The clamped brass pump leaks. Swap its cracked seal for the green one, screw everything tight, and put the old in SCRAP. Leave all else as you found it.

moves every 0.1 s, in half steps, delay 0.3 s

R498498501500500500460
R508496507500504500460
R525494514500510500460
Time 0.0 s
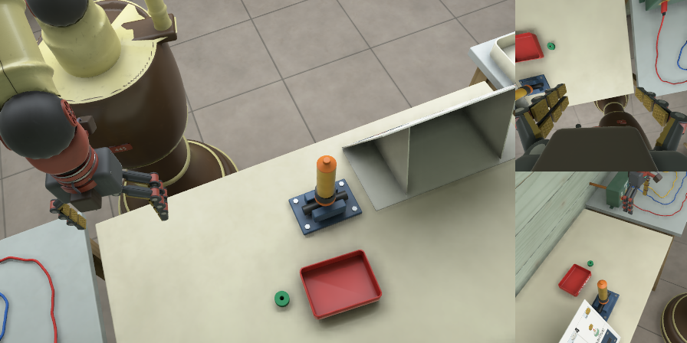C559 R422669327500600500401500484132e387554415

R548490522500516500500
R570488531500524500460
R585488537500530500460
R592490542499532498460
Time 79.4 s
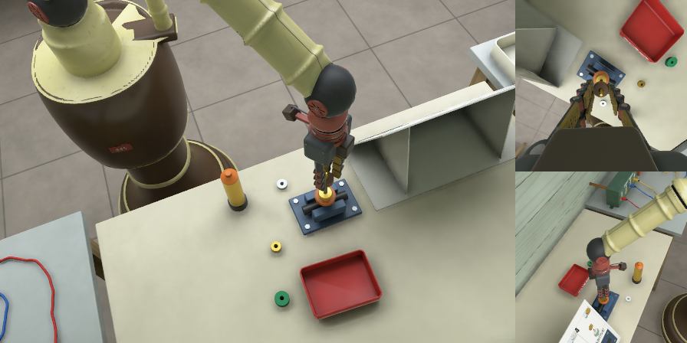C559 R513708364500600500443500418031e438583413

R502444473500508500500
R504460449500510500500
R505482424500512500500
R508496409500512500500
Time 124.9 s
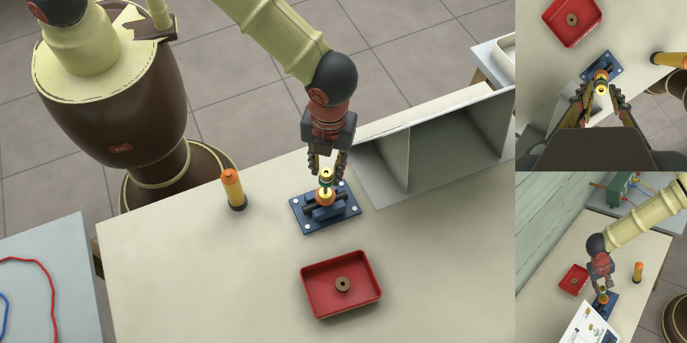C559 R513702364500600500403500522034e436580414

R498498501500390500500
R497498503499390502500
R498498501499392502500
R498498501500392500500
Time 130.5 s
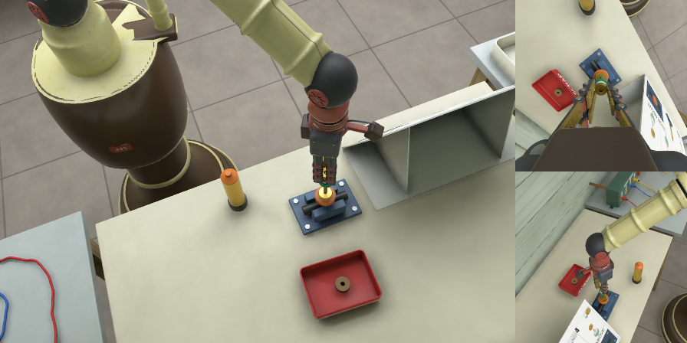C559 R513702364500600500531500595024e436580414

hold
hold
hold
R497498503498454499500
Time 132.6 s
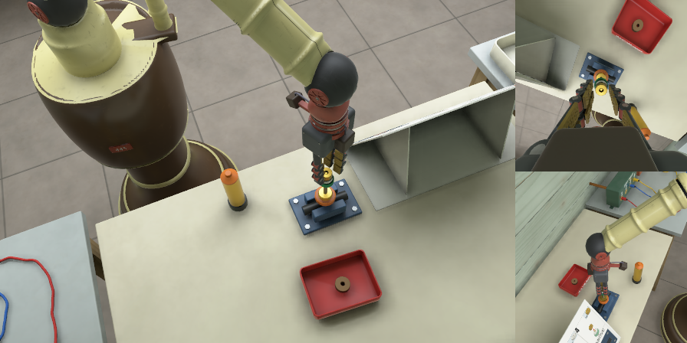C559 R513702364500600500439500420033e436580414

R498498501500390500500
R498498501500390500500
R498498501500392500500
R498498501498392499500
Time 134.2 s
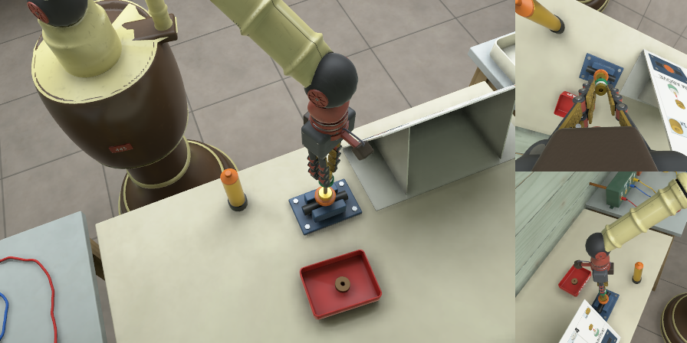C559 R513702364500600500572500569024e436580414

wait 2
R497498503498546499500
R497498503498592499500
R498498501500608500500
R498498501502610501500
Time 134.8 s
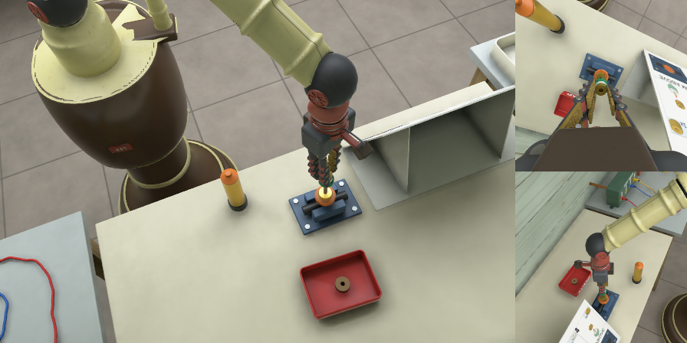C559 R513702364500600500572500569024e436580414

R497498503501610498500
R497498503501608498500
R497498503500608500500
R497498503500610500500
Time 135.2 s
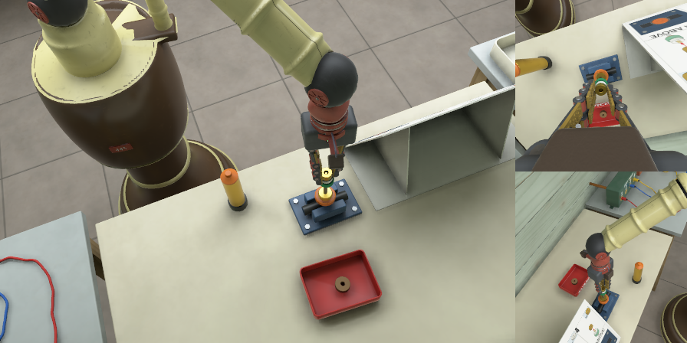C559 R513702364500600500600500501024e436580414

R497498503501610498500
R497498503501610498500
R497498503501610498500
R497498503500608500500
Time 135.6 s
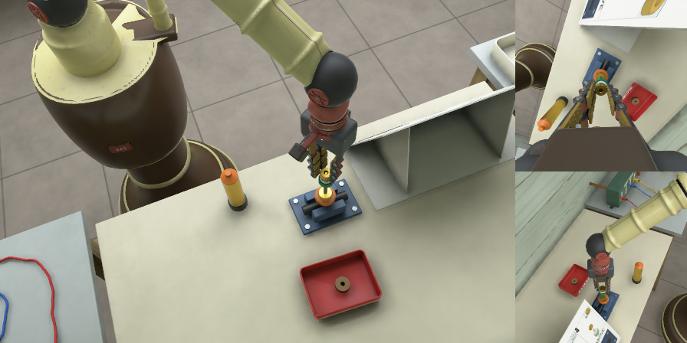C559 R513702364500600499575500434024e436580414

R497498503500608500500
R499498504501610498500
R499498504501610498500
R499498504501606498500
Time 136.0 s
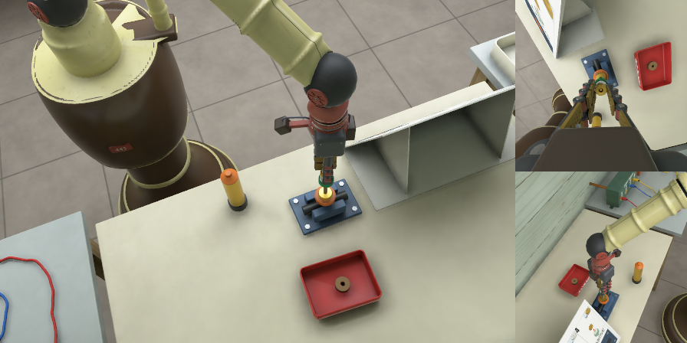C559 R513702364500600500492500400024e436580414

R499498504501594498500
R499498504501580498500
R499498502501564498500
R499498502501552498500
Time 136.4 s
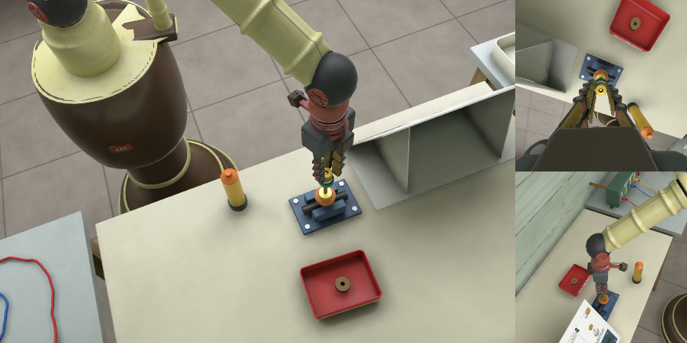C559 R513702364500600499421499438024e436580414

R499496502501544498500
R499496502501534498500
R499496502501520498500
hold
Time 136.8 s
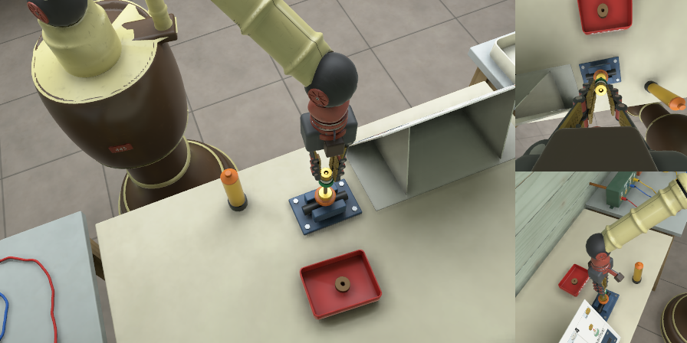C559 R513702364500600500401500485024e436580414

hold
R499496502500504500500
R499496502500510500500
R498496501500512500500
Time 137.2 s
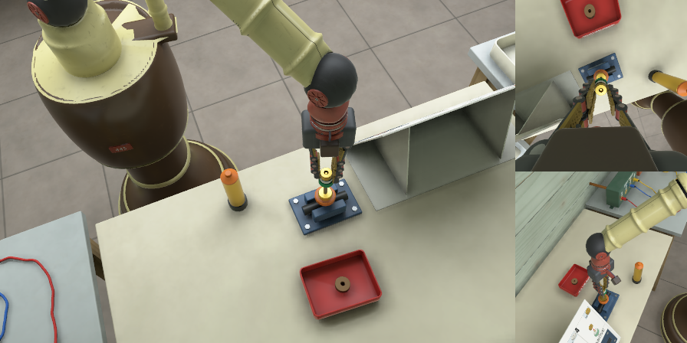C559 R513702364500600500400500501024e436580414

R498496501498512499500
hold
hold
hold
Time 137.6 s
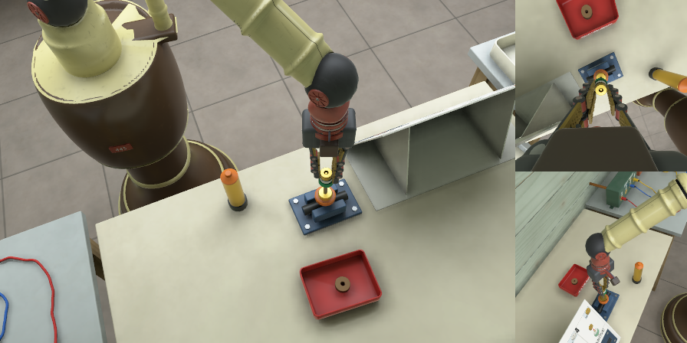C559 R513702364500600500400500506024e436580414

hold
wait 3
R499496502501518498500
R499496502501534498500
R499496502500542500500
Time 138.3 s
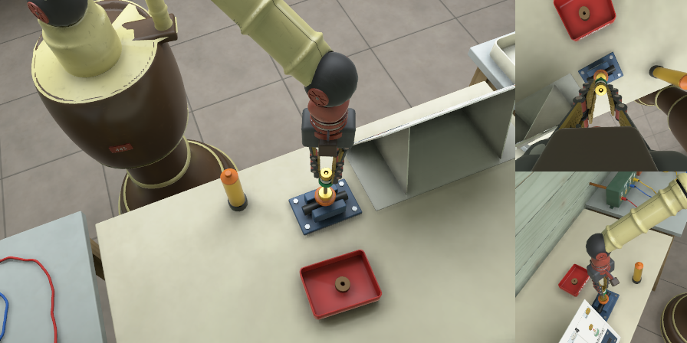C559 R513702364500600499400500510024e436580414

R499496502500540500500
R498496501501526498500
R498496499
hold
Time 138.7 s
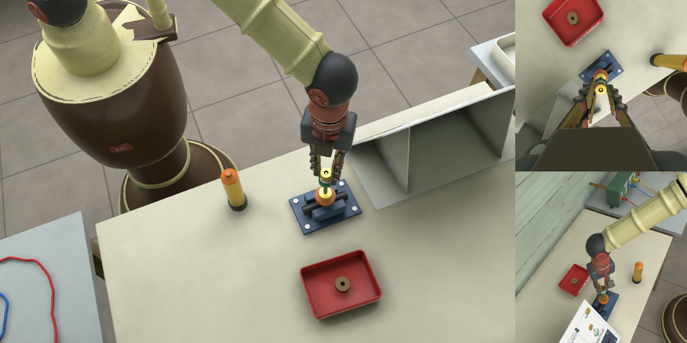C559 R513702364499600500406499533024e436580414

hold
R498496501498518499500
R498496501498536499500
R499496502500540500500
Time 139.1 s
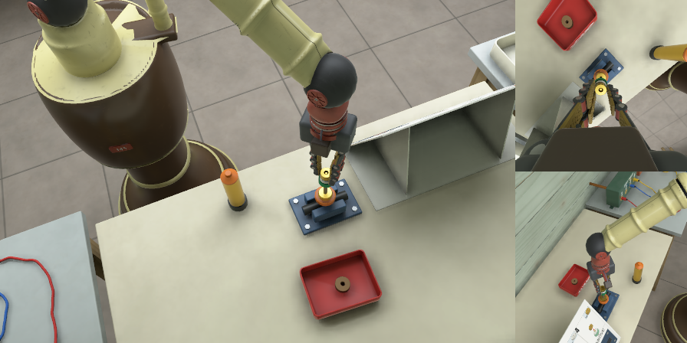C559 R513702364500600500408500540024e436580414

R499496502500538500500
R498496501500526500500
hold
hold
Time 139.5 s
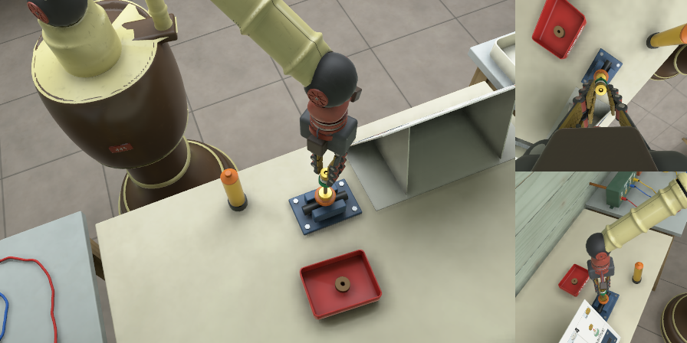C559 R513702364500600500420500560024e436580414

R498496501500510500500
R498496501500520500500
R498496501500524500500
R498496501499522498500
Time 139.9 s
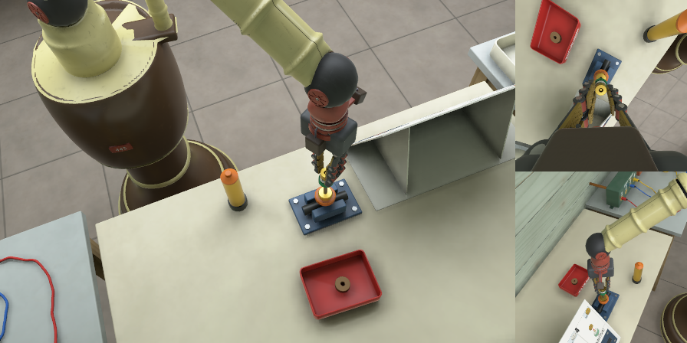C559 R513702364500600500426500567024e436580414

R498496501499514498500
R498496501500506500500
hold
hold
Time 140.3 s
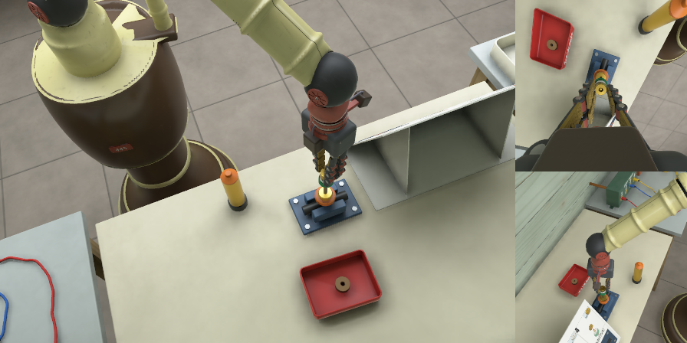C559 R513702364500600500437500577024e436580414

R498496501500518500500
R498496501500534500500
R498496501500540500500
R498498501498540499500
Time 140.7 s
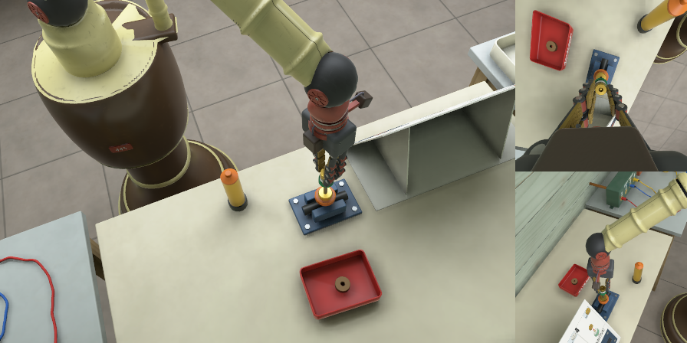C559 R513702364500600500439500579024e436580414

R498498501498526499500
hold
hold
hold
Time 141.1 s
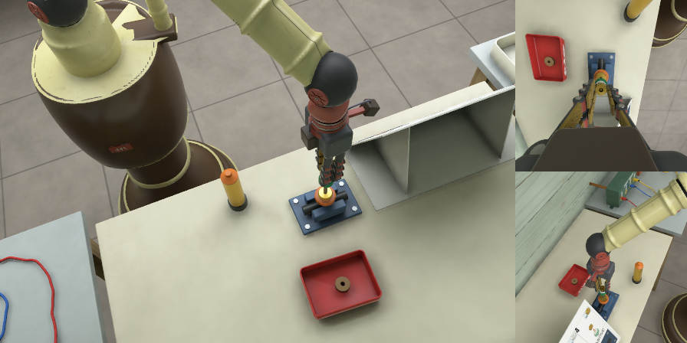C559 R513702364500600500461500592024e436580414

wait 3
R499500502
hold
hold
R499500502500516500500
R499500502501534498500
R498500501501542498500
R498500501500540500500
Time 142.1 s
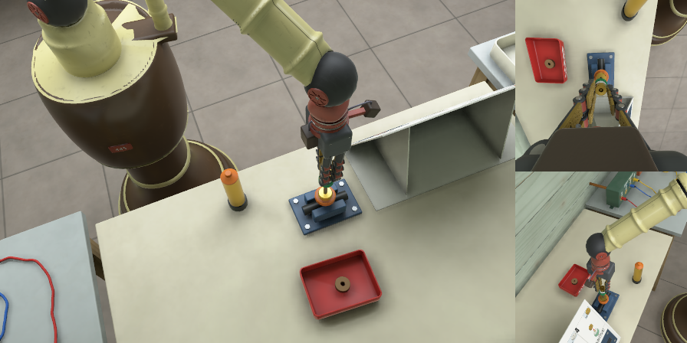C559 R513702364500600500465500594023e436580414

R498498501500526500500
hold
hold
R498498501500506500500
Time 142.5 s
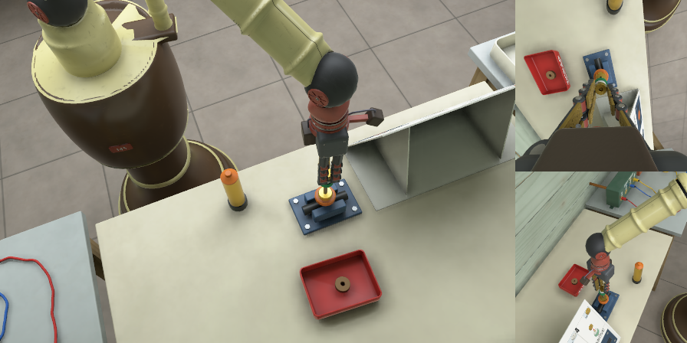C559 R513702364500600500488500599024e436580414

R498498501500510500500
R498498501500512500500
R498498501498512499500
hold
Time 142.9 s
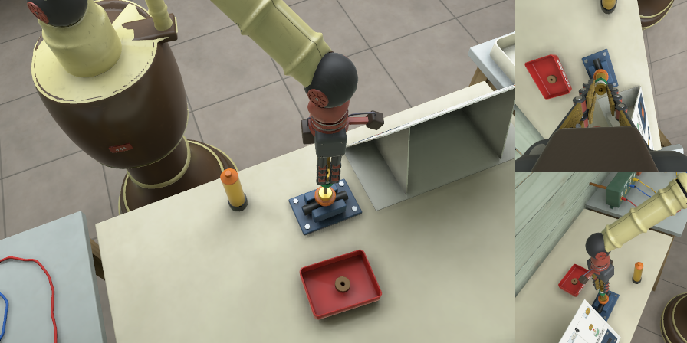C559 R513702364500600500497500600024e436580414

hold
R498498501500502500514
R498498501500502500511
hold
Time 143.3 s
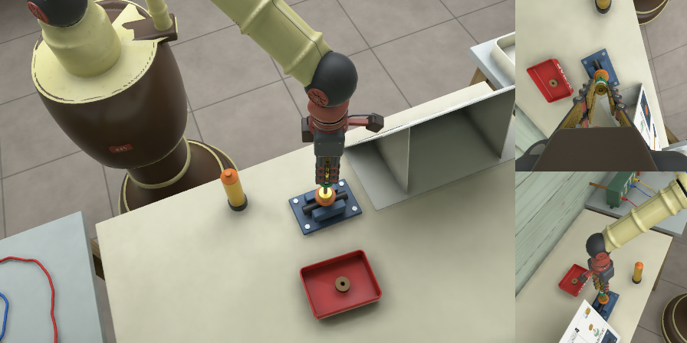C559 R513702364500600500504500600024e436580414

hold
hold
hold
hold
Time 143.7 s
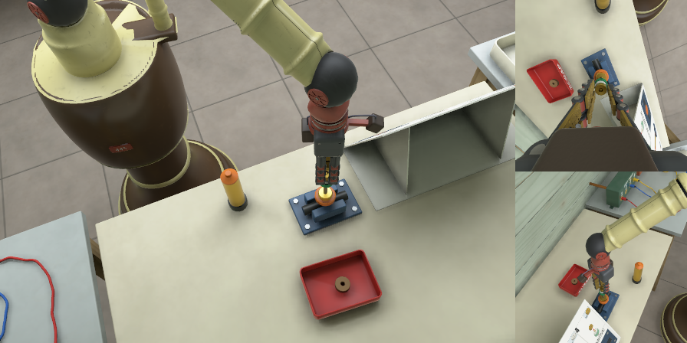C559 R513702364500600500505500600030e436580414

hold
R498498501500458500500
R498500501500414500500
R498500501500400500500
R497498503500400500500
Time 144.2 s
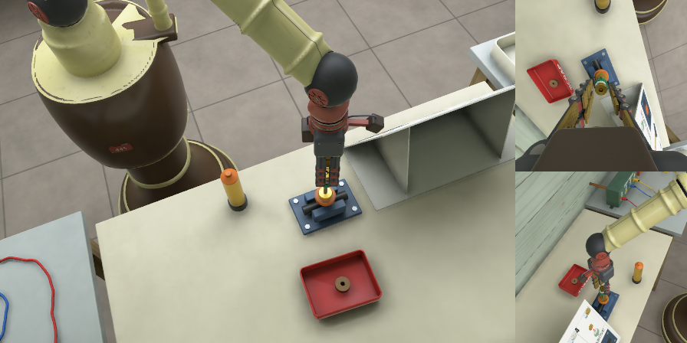C559 R513702364500600500501500600035e436580414

R497498503500400500500
R498498501500400500500
R498500501500400500500
R498498501500400500480
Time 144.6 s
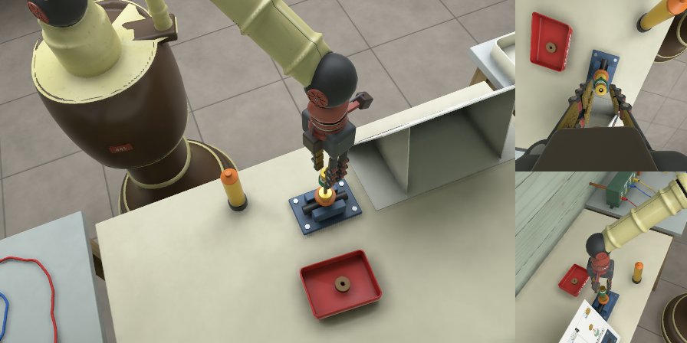C559 R513702364500600500432500573035e436580414

R498498501500400500500
R498498501500406500500
R498498501500442500500
R498498501500480500500
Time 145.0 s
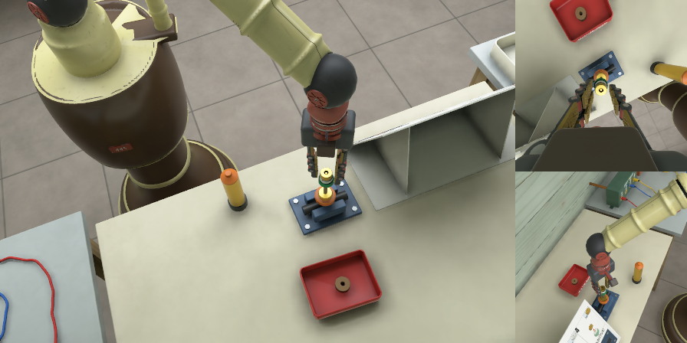C559 R513702364500600500400500506035e436580414

hold
hold
hold
hold
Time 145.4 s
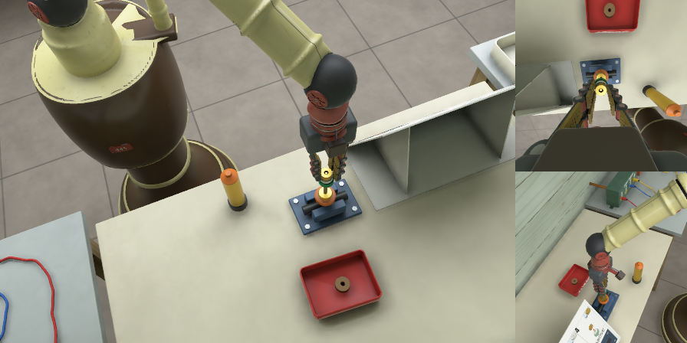C559 R513702364500600500404500471024e436580414

R499498502498514499500
R499498502498528499500
R499498502500534500500
R498498501500488500500
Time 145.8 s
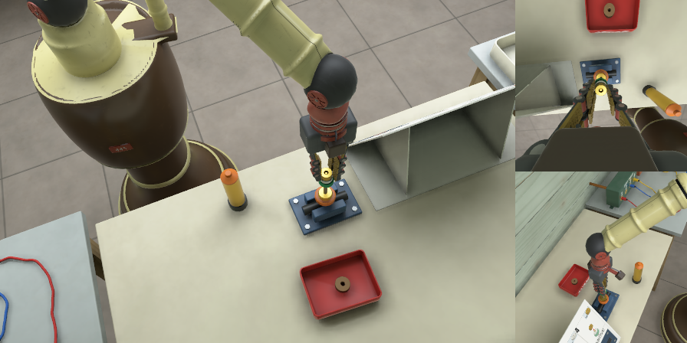C559 R513702364500600500404500472023e436580414

hold
hold
hold
hold
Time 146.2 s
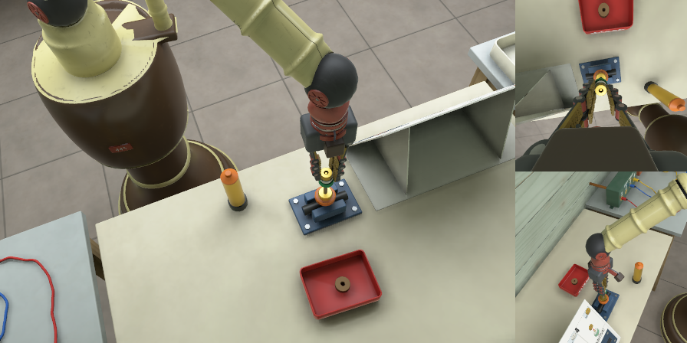C559 R513702364500600500403500476023e436580414

R498498501500512500500
R498498501500522500500
R499498502500526500500
R499498502500524500500
R499498502501516498500
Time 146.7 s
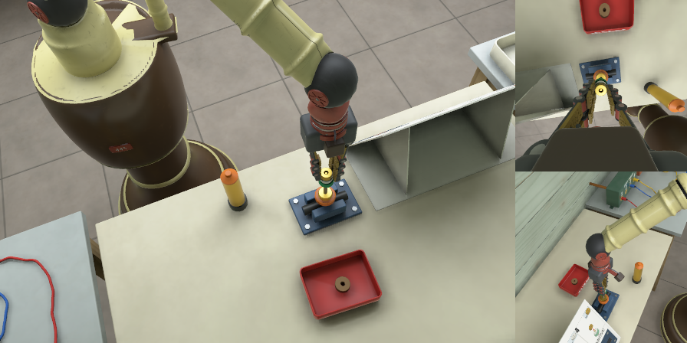C559 R513702364500600500402500478023e436580414

hold
hold
R499498502498512499500
R499498502498524499500
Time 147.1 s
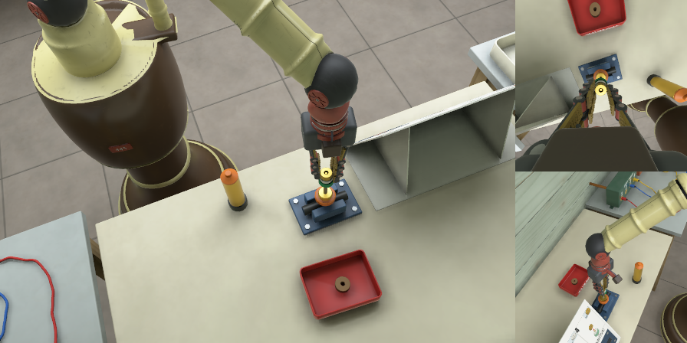C559 R513702364500600500400500493023e436580414

R499498502500526500500
R499498502500524500500
R499498502501516498500
hold
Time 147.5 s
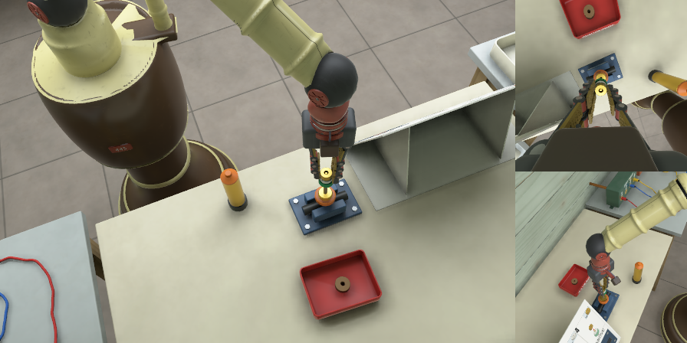C559 R513702364500600500400500504023e436580414

hold
R499498502500502500515
R499498502500502500512
hold
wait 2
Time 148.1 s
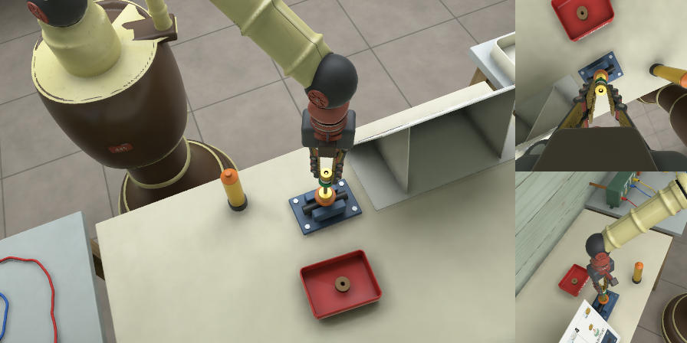C559 R513703364499600500401499513023e436581414

hold
hold
hold
hold
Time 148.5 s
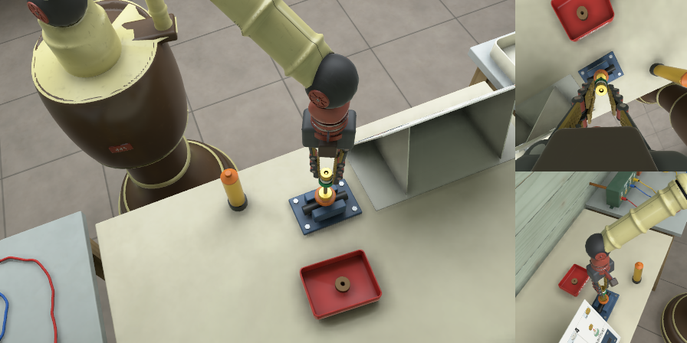C559 R513703364500600500401500513027e436581414

hold
R496480501500498500525
R491462502498494499500
R472454504498484499500
R447458510500476500500
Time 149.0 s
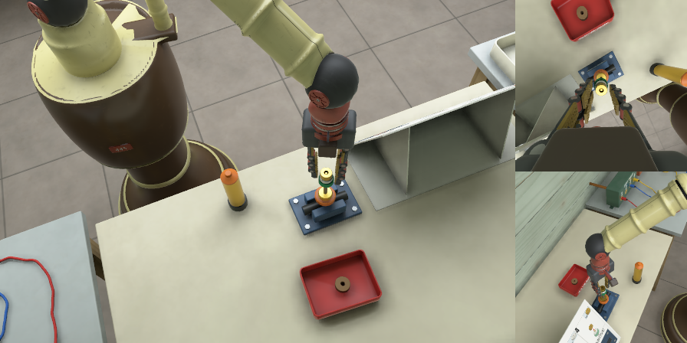C559 R513703364500600500401500513036e436581414

R424466509500470500500
R407478512502464501500
R398488514502462501500
R397494511500462500500
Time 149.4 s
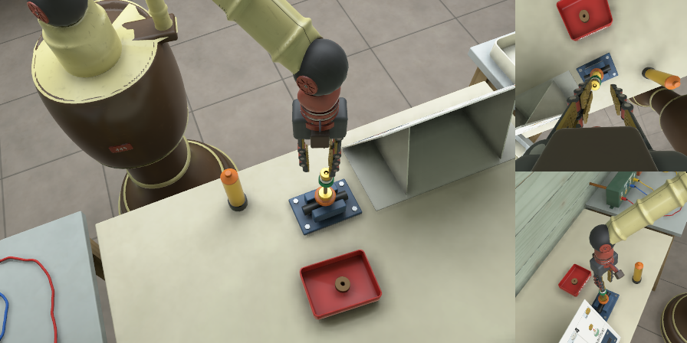C559 R509695364500600499400500505039e430574417

R397500511499462502500
R400506513499464502500
R407512512499466502500
R416518511501470502500
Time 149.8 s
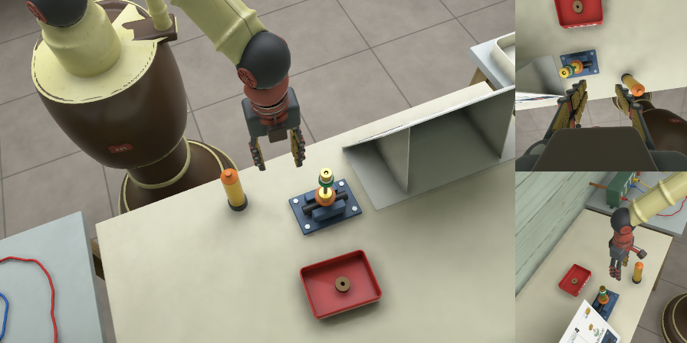C559 R486691366501600500403501474060e416564421

R435524510501480502500
R455530505499490502500
R476528505499496502500
R489520503
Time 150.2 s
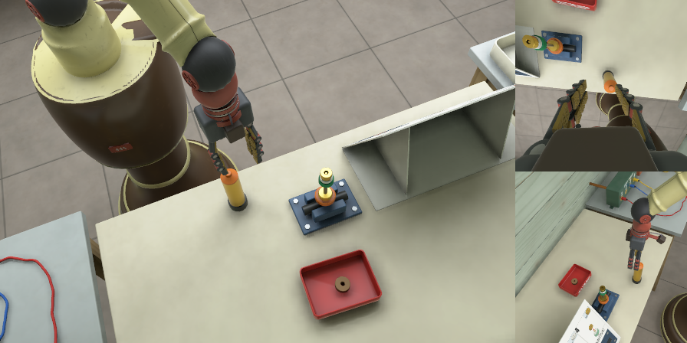C559 R466694369501600500413501450061e405559425

R498510501
hold
hold
hold
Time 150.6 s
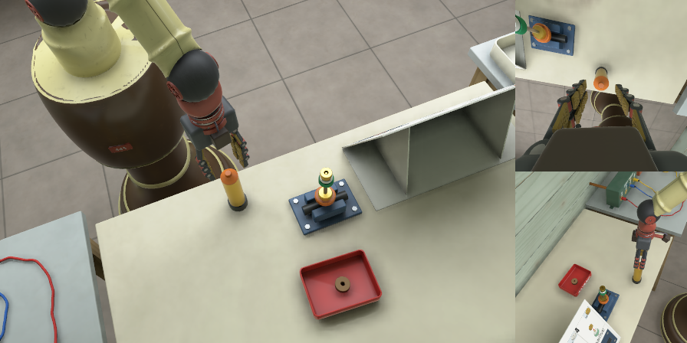C559 R460700369500600500416501446061e404560424

R498512501
R499530504
R499552504
R499564502
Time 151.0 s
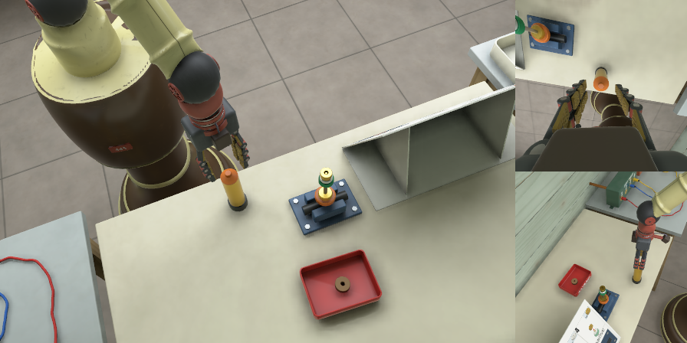C559 R460700369500600500416500446061e404560424

R498566501
R498556501
R498538501
R498522501498500499470
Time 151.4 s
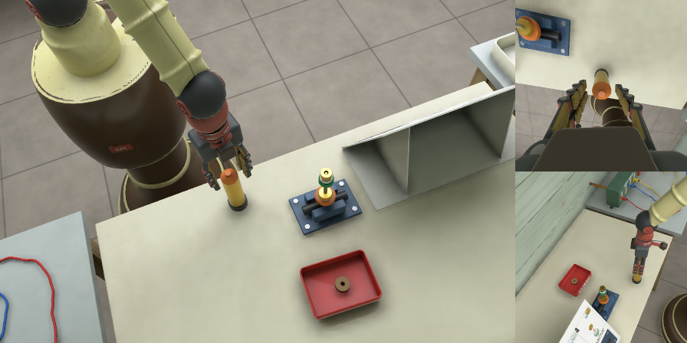C559 R460713369500600500416500446061e409565419

R498510501
R498504501
hold
hold
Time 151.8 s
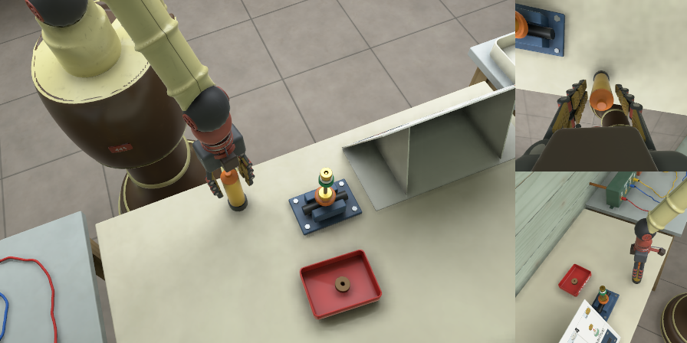C559 R460721369500600500416500446061e413569416

hold
hold
hold
hold
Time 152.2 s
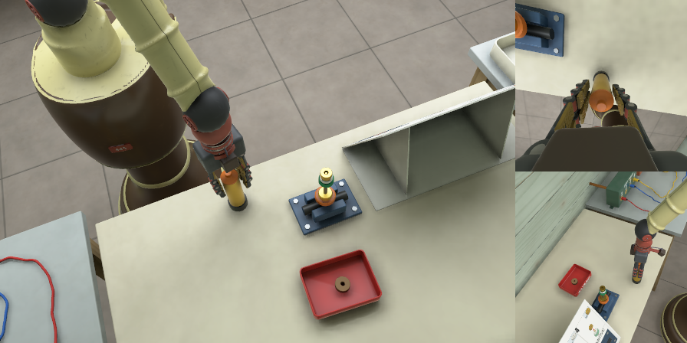C559 R460721369500600500416500446044e413570415

R499482502
R499462502
R502436501
R503418503
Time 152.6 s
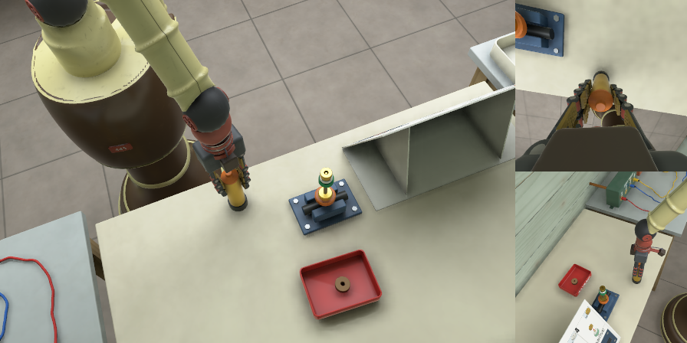C559 R460721369500600500416500446039e413570415

R513404500
R521402498
R532406497
R543412496
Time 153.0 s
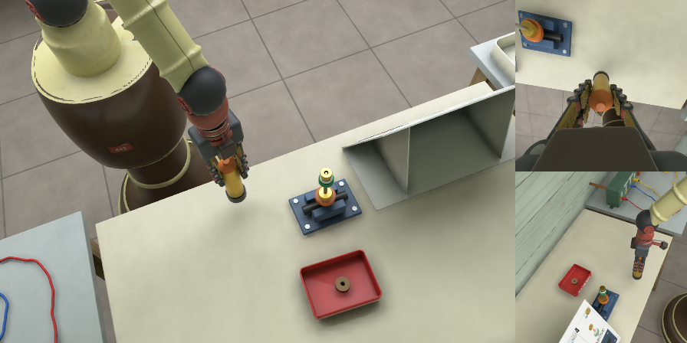C559 R461707369500600500416500446038e408564420

R556416495
R564424494
R573434494
R578446491
